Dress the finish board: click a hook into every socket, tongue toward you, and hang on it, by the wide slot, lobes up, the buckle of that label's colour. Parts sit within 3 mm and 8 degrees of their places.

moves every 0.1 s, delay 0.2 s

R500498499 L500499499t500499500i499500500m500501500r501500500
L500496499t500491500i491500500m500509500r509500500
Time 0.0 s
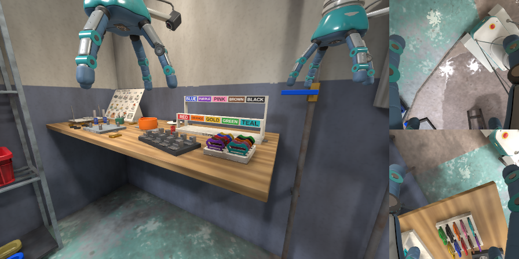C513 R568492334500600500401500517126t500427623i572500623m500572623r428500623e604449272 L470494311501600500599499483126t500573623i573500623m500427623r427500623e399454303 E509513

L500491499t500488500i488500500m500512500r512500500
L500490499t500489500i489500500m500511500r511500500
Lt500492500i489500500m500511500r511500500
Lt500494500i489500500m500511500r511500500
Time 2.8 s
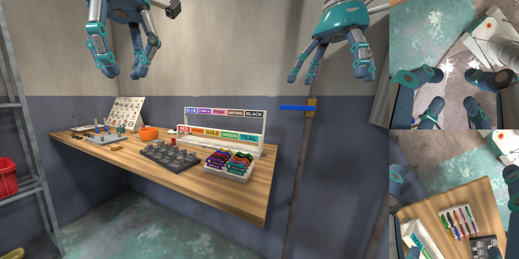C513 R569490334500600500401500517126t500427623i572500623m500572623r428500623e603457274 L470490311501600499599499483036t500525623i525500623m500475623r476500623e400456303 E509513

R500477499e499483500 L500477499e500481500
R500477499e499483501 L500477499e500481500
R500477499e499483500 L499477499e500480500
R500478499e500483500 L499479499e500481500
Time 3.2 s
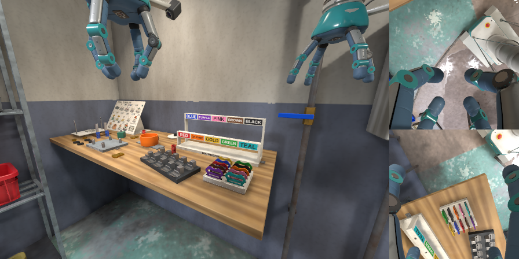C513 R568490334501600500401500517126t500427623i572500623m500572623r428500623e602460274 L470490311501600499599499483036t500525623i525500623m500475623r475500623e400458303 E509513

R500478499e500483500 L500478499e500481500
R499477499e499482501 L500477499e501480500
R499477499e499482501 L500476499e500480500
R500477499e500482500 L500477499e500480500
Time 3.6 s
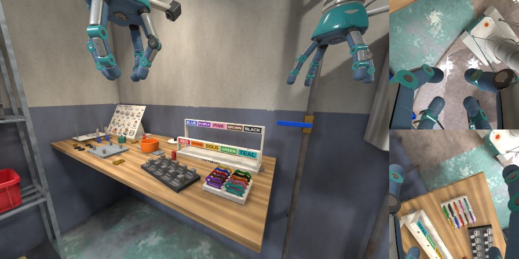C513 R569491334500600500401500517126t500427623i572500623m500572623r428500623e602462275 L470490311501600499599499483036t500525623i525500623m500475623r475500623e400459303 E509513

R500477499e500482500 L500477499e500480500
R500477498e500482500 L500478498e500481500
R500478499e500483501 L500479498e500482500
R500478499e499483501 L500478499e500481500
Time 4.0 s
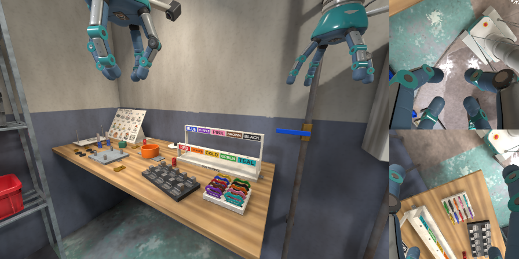C513 R568491334501600500401500517126t500427623i572500623m500572623r428500623e602463275 L470490311501600500599499483036t500525623i525500623m500475623r475500623e401460303 E509513

R500480499e500484501 L500479499e500482500
R499480499e500485501 L500480499e500483501
R499477499e499483501 L500478499e500481501
R500476499e499482501 L499476499e500480500
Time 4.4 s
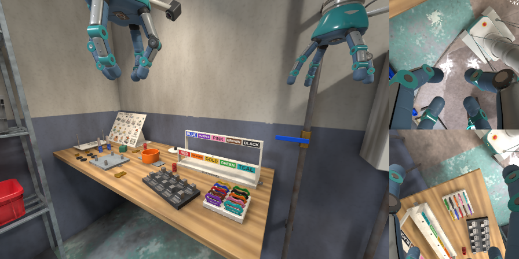C513 R569491334501600500401501517126t500427623i572500623m500572623r428500623e601465275 L470491311501600499599499483036t500525623i525500623m500475623r475500623e401460303 E509513

R500478498e500484501 L499478498e500482500
R500480498e500486501 L500480498e500484501
R500483499e500487501 L500483499e500484501
R500487499e500491501 L500487499e500488501
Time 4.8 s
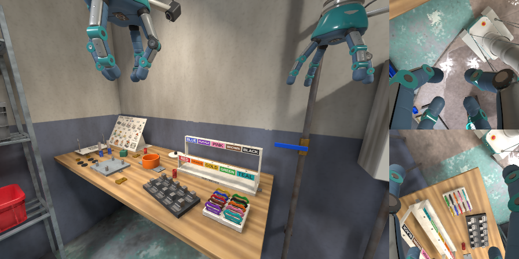C513 R568491334500600500401500517126t500427623i572500623m500572623r428500623e601466276 L470491311501600499599499483036t500525623i525500623m500475623r475500623e401461304 E509513

R499492499e499497501 L500492499
Re498501502
hold
hold
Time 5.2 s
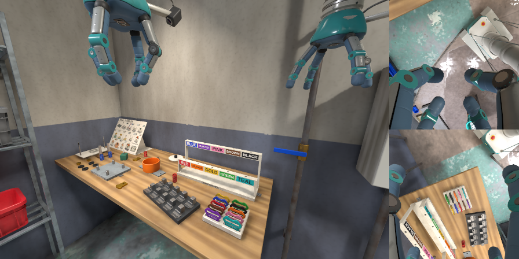C513 R568493334501600500401501517126t500427623i572500623m500572623r428500623e601468276 L470493311501600499599499483036t500525623i525500623m500475623r475500623e401462304 E509513

hold
hold
E498508
E494532
E488565
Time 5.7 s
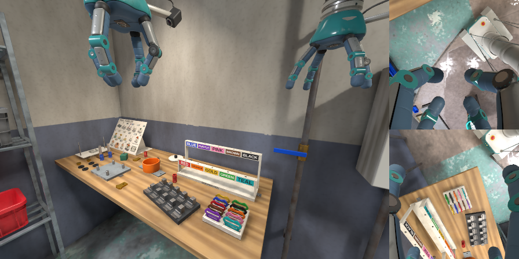C513 R568493334501600500401501517126t500427623i572500623m500572623r428500623e600469277 L470493311501600499599499483036t500525623i525500623m500475623r475500623e401462304 E509513

E482595
E479611
E480607
E484584
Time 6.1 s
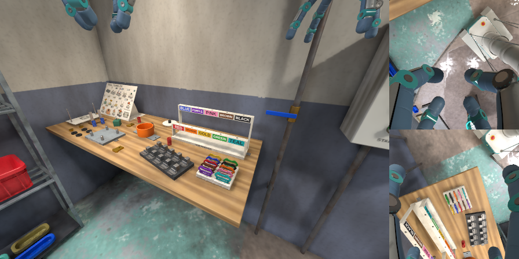C529 R563487338501600500401501512126t500427623i572500623m500572623r428500623e598463283 L466487310501600499599499489036t500525623i525500623m500475623r475500623e397456299 E506529

hold
hold
hold
hold
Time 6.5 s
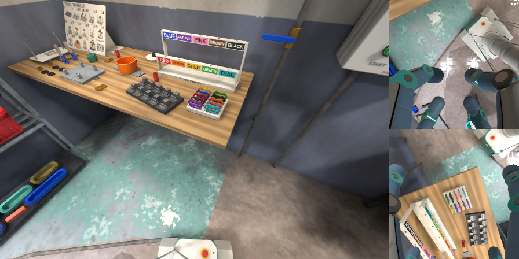C549 R555480345501600500400501505126t500427623i572500623m500572623r428500623e594457292 L461480311501600500600499495036t500525623i525500623m500475623r475500623e393449296 E502549

hold
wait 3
L501499498500500499500
L504501496498500497500
L507503493496501495500
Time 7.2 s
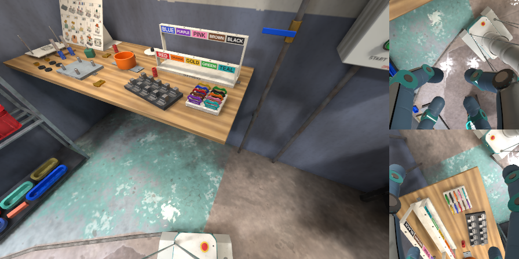C550 R555480346501600500400501505126t500427623i572500623m500572623r428500623e594456293 L460480311501600500600499495036t500525623i525500623m500475623r475500623e393449296 E502550

L511505491495501492500
L515506489494501489500
L519506486491501487500
L522505484489501484500e496516500
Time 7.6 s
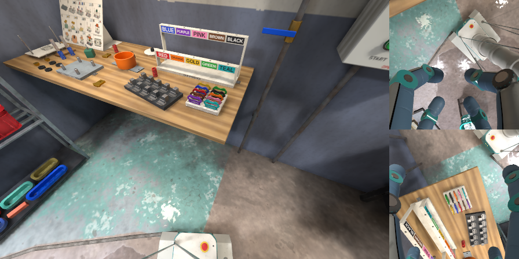C550 R555480346501600500400501505126t500427623i572500623m500572623r428500623e594456293 L464482308510599493599489495036t500525623i525500623m500475623r475500623e392452296 E502550

L524503482488500482500
L525500480486499480500
L527496478484498477500e494526498
L527491479482496476500e492525496
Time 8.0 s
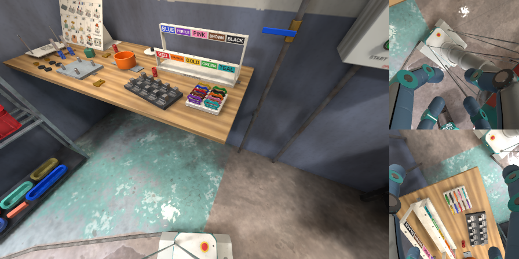C550 R555480346501600500400501505126t500427623i572500623m500572623r428500623e594456293 L475484301534591476594465498036t500525623i525500623m500475623r475500623e391459296 E502550

L526485480481494474500e493529495
L525479483479493473500e494533494
L521472489476491472500e492535491
L516467496474488471500e491535488
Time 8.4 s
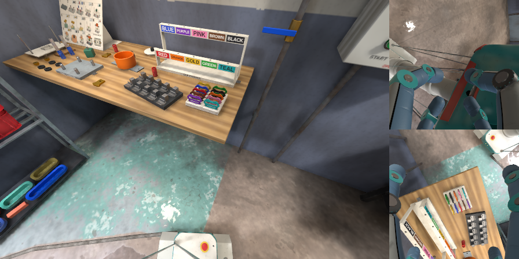C550 R555479346501600500400501505126t500427623i572500623m500572623r428500623e594456293 L487478292566562458574435519036t500525623i525500623m500475623r475500623e388470295 E502550

L510465503473486471500e492536486
L503463513471484471500e491537483
L494464523469482472500e492538480
L485469533467480473500e492538477
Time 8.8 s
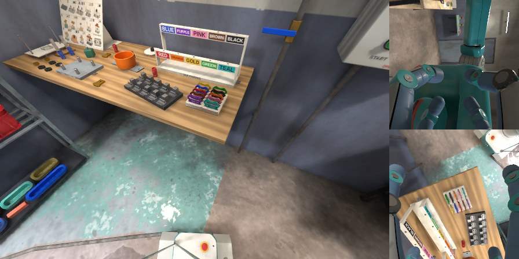C550 R555480346501600500400501505126t500427623i572500623m500572623r428500623e594456293 L494463292590510458535427558036t500525623i525500623m500475623r475500623e385485290 E502550

L477477542465479475500e493537475
L468487549464478477500e493536472
L460499553462477478500e493535469
L454514554461476480500e494533466
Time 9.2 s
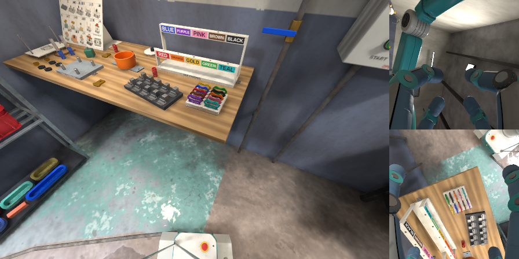C550 R555480346501600500400501505126t500427623i572500623m500572623r428500623e594456293 L486450310592461495489463592036t500525623i525500623m500475623r475500623e381501281 E502550

L449530552460476482500
L445544546459477484500
L443557538458477486500e496526460
L443568526458478489500e498524459
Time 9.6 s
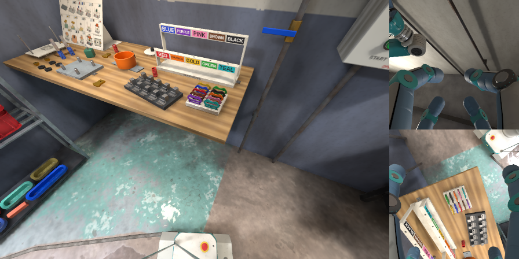C550 R555480346501600500400501505126t500427623i572500623m500572623r428500623e594456293 L468457332573451547457519588036t500525623i525500623m500475623r475500623e378515266 E502550

L445576513458480490500e498521458
L448580500459482491500e498517458
L452582487460483493500e499514458
L455582474461484497500e500511458
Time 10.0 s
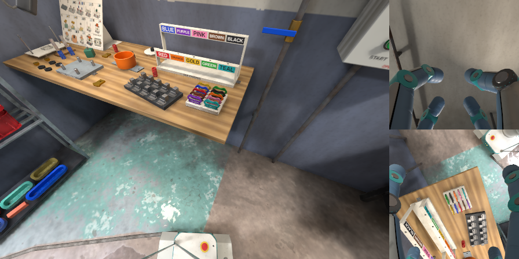C550 R555480346501600500400501505126t500427623i572500623m500572623r428500623e594456293 L439492346541492591444576533036t500525623i525500623m500475623r475500623e376525248 E502550

L457580463462486500500e499507458
L458575453464489504500e499503458
L459569445465492508500e498500459
L460561440467496511500e498497461
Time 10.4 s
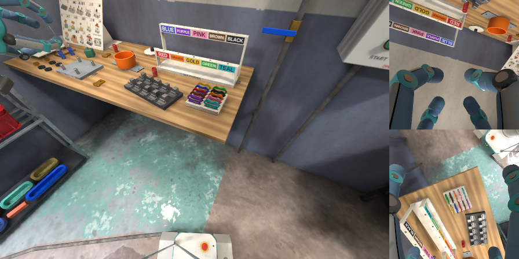C550 R555480346501600500400501505126t500427623i572500623m500572623r428500623e594456293 L421525336523538589445581479036t500525623i525500623m500475623r475500623e375529229 E502550

L462553436469499512500e498495462
L466543435471502511500e498493465
L470534435472503509500e499491469
L475526438474503506500e499491472
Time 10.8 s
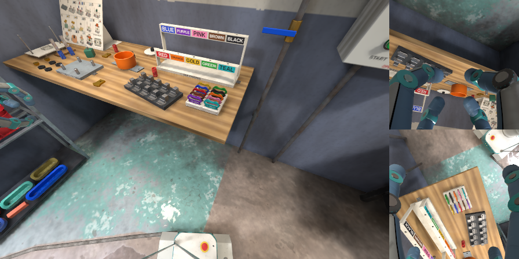C550 R555480346501600500400501505126t500427623i572500623m500572623r428500623e594456293 L402557306507582556437547439036t500525623i525500623m500475623r475500623e374528211 E502550

L480519443478504504500e500491475
L484513449481504504500e500492479
L487508456483503503500e500492483
L490504464486503501500e500493487
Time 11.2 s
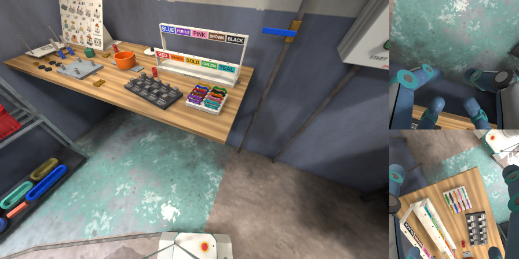C550 R555480346501600500400501505126t500427623i572500623m500572623r428500623e594456293 L391568279502597523430517431036t500525623i525500623m500475623r475500623e374524198 E502550

L492502471489503501500e500494489
L495501479492502501500e500496493
L497500487495501500500e500498496
L499499494
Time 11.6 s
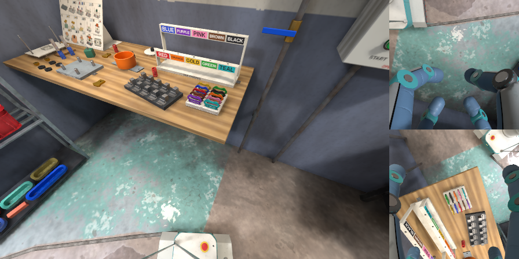C550 R555480346501600500400501505126t500427623i572500623m500572623r428500623e594456293 L387571264500600503426502433036t500525623i525500623m500475623r475500623e374521191 E502550

L500499498499500500500
L500499500
hold
hold
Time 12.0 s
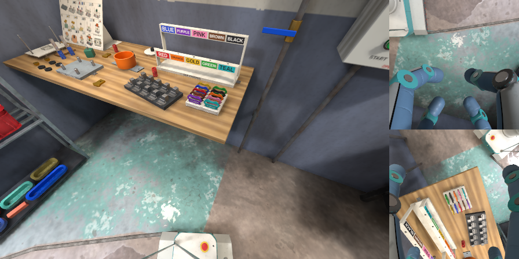C550 R555480346501600500400501505126t500427623i572500623m500572623r428500623e594456293 L386571261500600500426500433036t500525623i525500623m500475623r475500623e374520190 E502550

hold
B499500498
B492500490
B480500475
R501497494 B468501459
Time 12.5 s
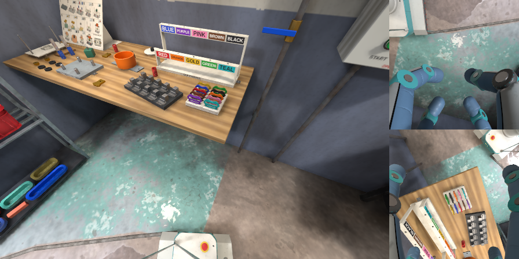C550 R555480346501600500400501505126t500427623i572500623m500572623r428500623e594456293 L386571261500600500426500433036t500525623i525500623m500475623r475500623e373521190 E502550

R502495492 L500498495 B459500445
B452499435
R500499500 L500499501 B447499424
L501499502 B446500414
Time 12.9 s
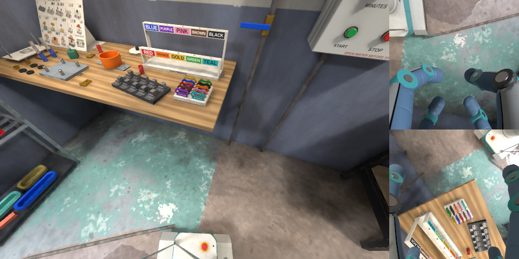C550 R556479346501600500400501505126t500427623i572500623m500572623r428500623e593456297 L386571262500600500426500433036t500525623i525500623m500475623r475500623e374521191 E502550

R501499498 B448499413
B452498417
R499499501 B459497423
B469497433
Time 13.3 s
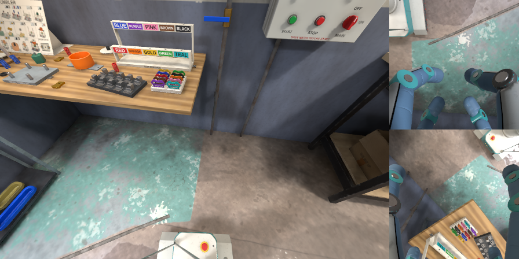C550 R556480345501600501400501505126t500427623i572500623m500572623r428500623e593456298 L386571262500600500426500433036t500525623i525500623m500475623r475500623e374521191 E502550

B481497450
R498500503 L499500501 B492497468
B502497479
B512497479
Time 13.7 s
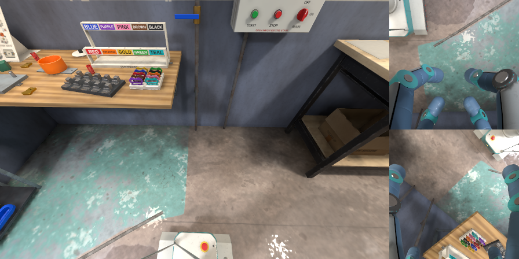C550 R556479345500600501400500505126t500427623i572500623m500572623r428500623e594456294 L386571262500600500426500433036t500525623i525500623m500475623r475500623e374521190 E502550

B520497476
B528497473
R500500502 B535497467
B541497459
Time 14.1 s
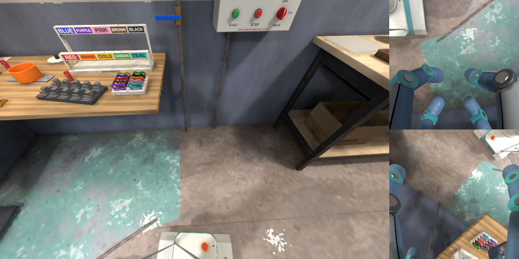C550 R555479346501600500400501505126t500427623i572500623m500572623r428500623e593456293 L386571262500600500426500433036t500525623i525500623m500475623r475500623e374521187 E502550

B547496450
B553495442
R502500501 B557494438
B559493434
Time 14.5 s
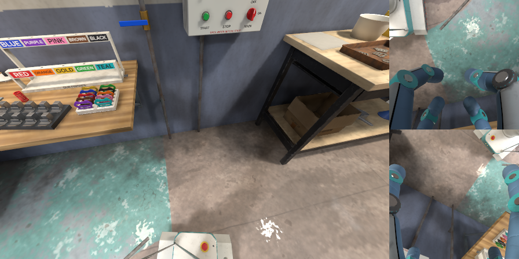C550 R555479346501600501400501505126t500427623i572500623m500572623r428500623e594456293 L386571262500600500426500433036t500525623i525500623m500475623r475500623e374521191 E502550

B561492434
B563490438
B563489441
L501498501 B562489442
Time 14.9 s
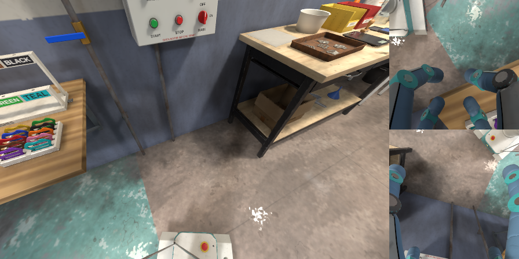C550 R556479345501600500400501505126t500427623i572500623m500572623r428500623e595456293 L386571262500600500426500433036t500525623i525500623m500475623r475500623e374521190 E502550

B560488445
B559486451
B555485456
L501499500 B550484461
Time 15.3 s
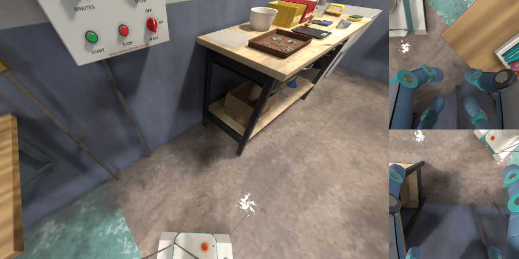C550 R555479345501600500400501505126t500427623i572500623m500572623r428500623e593456292 L386571262500600500426500433036t500525623i525500623m500475623r475500623e374521184 E502550

L500499498 B544484469
B537482480
B529481488
R500498498 B521480496
